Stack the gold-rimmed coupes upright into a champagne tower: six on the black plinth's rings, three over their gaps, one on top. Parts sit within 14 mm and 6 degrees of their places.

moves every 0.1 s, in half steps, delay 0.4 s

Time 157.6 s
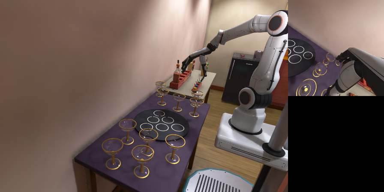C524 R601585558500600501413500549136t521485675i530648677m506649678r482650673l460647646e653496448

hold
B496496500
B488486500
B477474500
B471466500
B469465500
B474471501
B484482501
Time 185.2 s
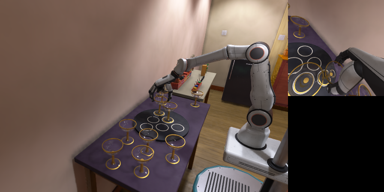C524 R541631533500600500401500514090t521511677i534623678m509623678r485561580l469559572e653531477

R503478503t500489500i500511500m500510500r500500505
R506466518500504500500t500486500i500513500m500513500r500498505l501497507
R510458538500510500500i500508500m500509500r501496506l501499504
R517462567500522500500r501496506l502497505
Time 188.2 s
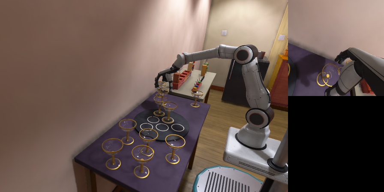C524 R551630583501600500427501568108t522502677i534631678m509630678r486557594l470555584e646537492

Rt500515500i499493500m500493499r500500498l501500498
Rt501531498i499486500m500486498r500500496l501500496
Rt502542495i498480499m500480497r500500496
Rt502536495i499482499m500481497r500500496l501501496
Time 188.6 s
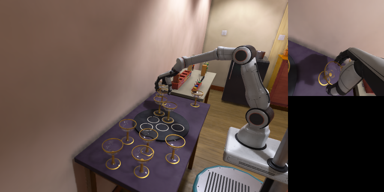C524 R551635583501600500427501568093t522509677i534624678m509623678r486557594l470555584e646538492

Rt502533496r500500496l501501496
Rt502527497i499486499m500485498r500500496
Rt501522499i499488500m500488499r499501496l500501497
Rt501517499i499491500m500490499r499501496l500501497
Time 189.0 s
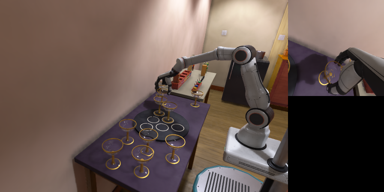C524 R551635583501600500427501568088t521513677i534622678m509621677r486557590l470556581e646538492

Rt501514500i499493500m500492500r499501496l500501497
Ri499493500r500501496l500501497
R501488498t501515499m500491499
R500474497r500502498l500501498
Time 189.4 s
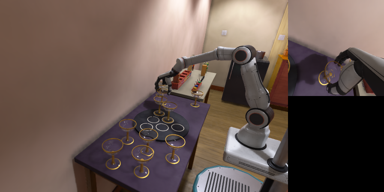C524 R551635583501600500427501568088t521512677i534621678m509621678r486557585l470557577e646538492

R498452493l500501499
R498432487500502500500
R495410478r499502499
R492400469500502500500
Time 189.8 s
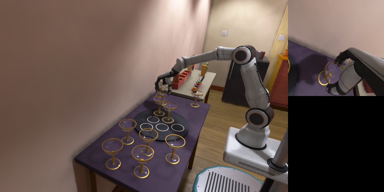C524 R551634583501600500427501568089t522511677i534621678m509621678r486558581l469558573e646538492

R488392461
R486396454500502500500
R484406442
R479418429498502499500
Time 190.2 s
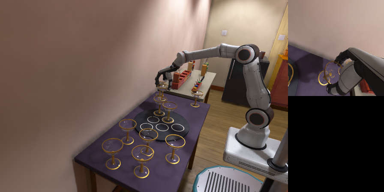C524 R550618579500600500427500569089t522511677i534621678m509620678r486560580l469559572e649535487

R473434414
R471452404498502499500
R469470397
R469480392500502500500
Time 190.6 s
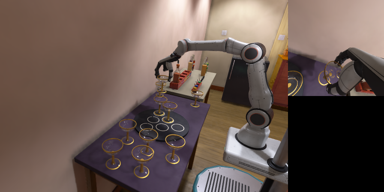C524 R547598568500600500429500570089t522511677i534621678m509620678r485561580l469559572e652532480

R469492392
R469498395
R469510397497502500500
R471522399
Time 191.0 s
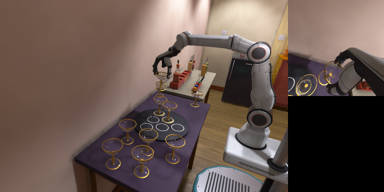C524 R540589548500600500430500571089t522511677i534621678m509620678r485561580l469559572e655530473

R474542407498502499500
R477562422
R486586449497502500500
R495600475
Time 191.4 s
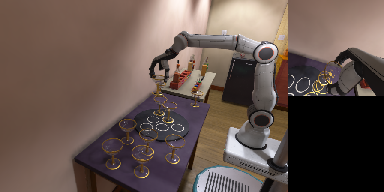C524 R533589528500600501431499572089t522511677i534621678m509620678r485561580l469559572e656529469

R501596493
R503584500499502502500
R503560503
R504540501
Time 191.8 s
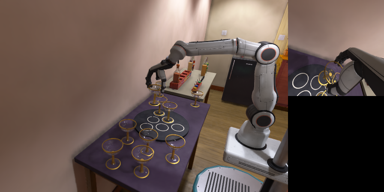C524 R528605511500600500433500574089t522511677i534621678m509620678r485561580l469559572e654530466

R504516501
R504502501500500500500
R502496501
hold
